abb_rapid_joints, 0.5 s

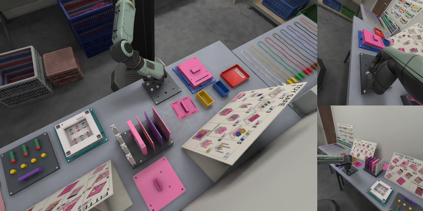R joints 5 6 78 37 -86 -96, 476 85 25, -1 0 -100, 6 100 0, 6, tips 23 38 128, 24 75 130, 8 52 90, -13 48 80. Torso joints 819. Base. Camera 988 53 770, -45 5 -89, 9 100 1
MoveAbsJ [5.4,5.6,77.6,37.0,-86.1,-95.6], vmax, fine, tool0;
g_MoveTo 6.2;
Set_thumb [22.5,38.3,128.4];
Set_index [24.2,74.9,130.5];
Set_middle [7.8,52.4,89.7];
Set_ring [-13.4,48.4,79.9];
Set_torso [819.0];
Set_base [0.0,0.0,0.0];

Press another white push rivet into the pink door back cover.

MoveAbsJ [5.4,5.8,75.7,37.1,-84.7,-96.6], vmax, fine, tool0;
g_MoveTo 3.5;
Set_thumb [22.5,41.3,128.4];
Set_index [24.2,71.9,130.5];
Set_middle [7.1,52.5,89.2];
Set_ring [-13.4,48.4,79.4];
